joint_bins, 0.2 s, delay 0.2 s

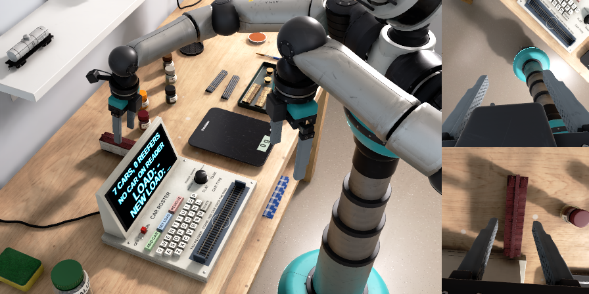R joints 74 44 -78 62 73 -81 -116, 530 -329 88, 10 -9 -99, -72 -70 -1, 50. L joints 125 45 -92 111 -58 101 -111, 322 130 365, 0 0 -100, 0 -100 0, 80. Torso joints 333. Camera 656 678 1011, -26 -66 -71, -93 36 0

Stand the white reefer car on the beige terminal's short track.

121 124 128 121 126 136 126 159 128 128 128 128 128 128 128 255 128
